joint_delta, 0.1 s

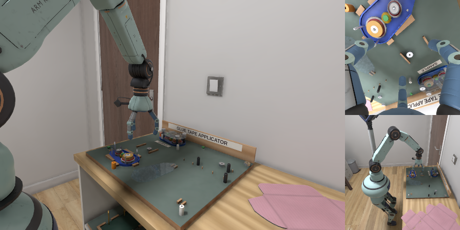R joints -19 29 104 -2 42 1, 455 166 115, -1 1 -100, 94 34 -1, 108, tips 0 -64 147, 52 30 147, -53 31 147. Torso joints 303. Base. Camera 15 -418 357, 72 66 -23, 68 -73 4

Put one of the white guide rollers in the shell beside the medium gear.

R543542416505537408482t500507500i490494500m510494500 B500500500
